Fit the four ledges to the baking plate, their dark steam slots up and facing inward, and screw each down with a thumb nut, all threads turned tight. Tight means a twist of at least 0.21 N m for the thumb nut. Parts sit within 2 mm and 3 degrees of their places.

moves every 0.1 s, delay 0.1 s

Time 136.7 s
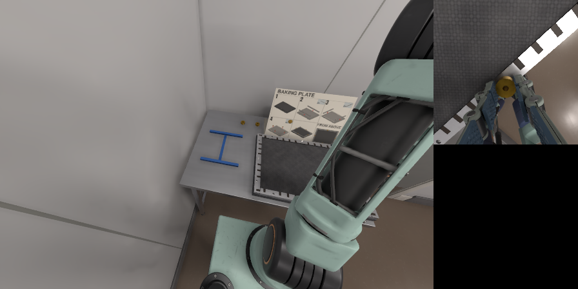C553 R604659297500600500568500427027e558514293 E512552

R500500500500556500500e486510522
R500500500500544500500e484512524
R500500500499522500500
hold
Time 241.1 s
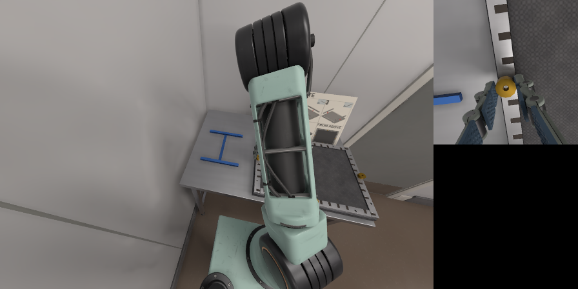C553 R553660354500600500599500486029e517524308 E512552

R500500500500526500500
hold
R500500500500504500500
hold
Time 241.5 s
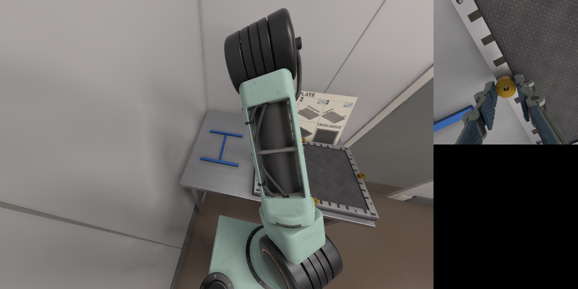C553 R553660354500600500591500458029e514525309 E512552

hold
R500500500500500500531
hold
hold
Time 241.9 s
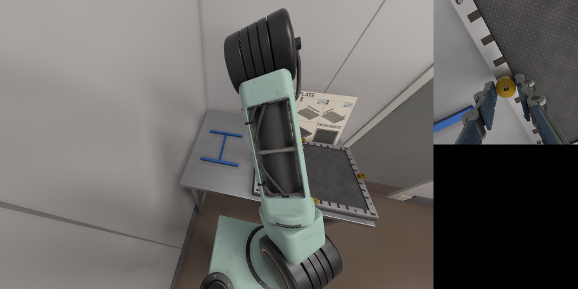C553 R553660354500600500591500458040e514525309 E512552

hold
hold
hold
R500495500
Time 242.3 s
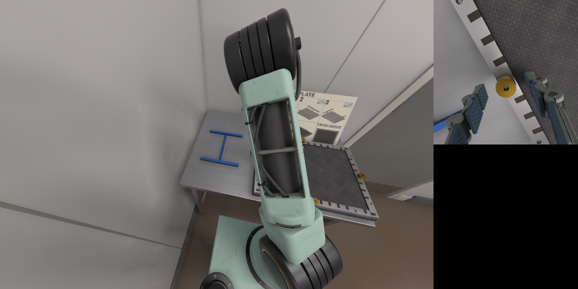C553 R553660354500600500591500458060e514525309 E512552

R500486500
R500476501501499499500
R500470505504497498500
R502470511508494497500
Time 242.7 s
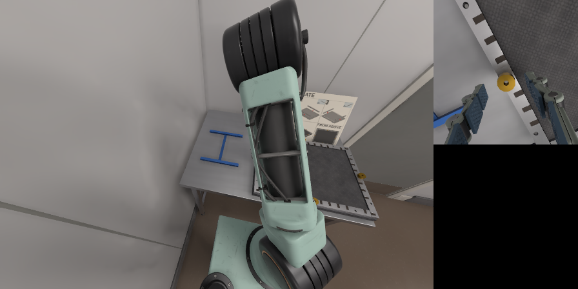C553 R553652355501600502591500459060e513522305 E512552

R504474517511492496500
R504478523512491495500
R504479526513490494500
R504480527513490494500
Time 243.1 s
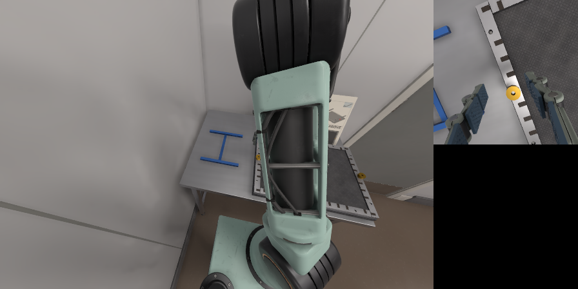C553 R555640364507597521596499472060e515514293 E512552

R504481526513490495500
R505481527514490495500
R505481526514490495500
R504481525513491495500
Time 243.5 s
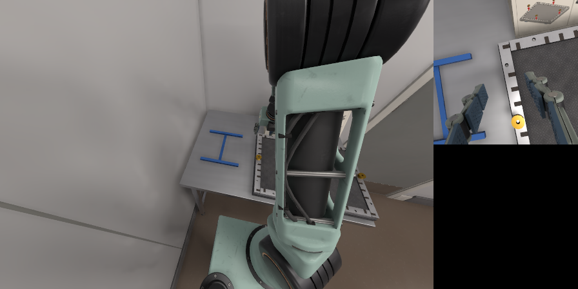C553 R557632375509592539599496485060e520510289 E512552

R503483523512492496500
R502486520510493496500
R503489514507495497500
R501493508505496498500
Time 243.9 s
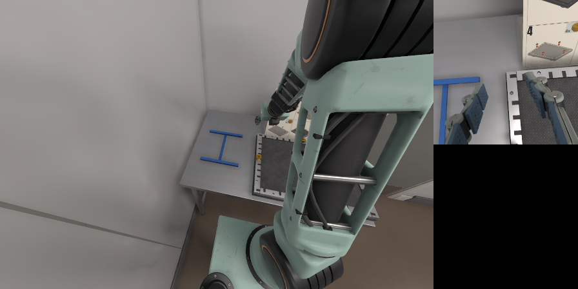C553 R558625384510583555599491496060e529507285 E512552

R500496503
hold
hold
hold
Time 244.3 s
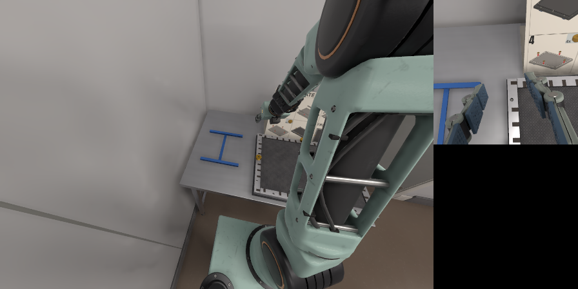C553 R559624385510582557599490497060e531507284 E512552

hold
hold
hold
hold
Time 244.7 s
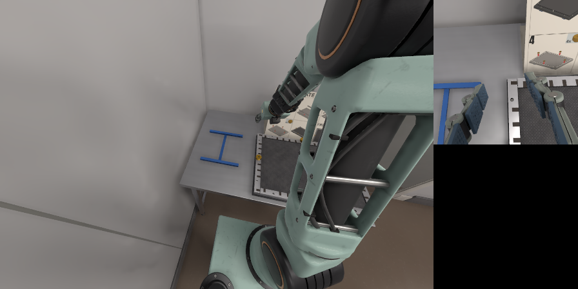C553 R559624385510582557599490497060e531507284 E512552

hold
hold
hold
hold
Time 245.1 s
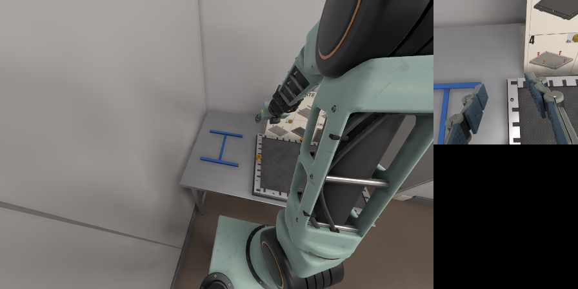C553 R558624385510582557599490497060e531507284 E512552

done
